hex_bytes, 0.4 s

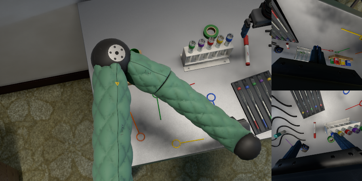R 416 1176 669, 0 100 0, -98 0 -20, 110. L 291 1333 392, -17 76 63, -96 0 -27, 2. Camera 1417, -1 93 36, 100 2 0

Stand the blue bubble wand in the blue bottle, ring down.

8018027FF800800801000578A7875F6F8AE9664FED
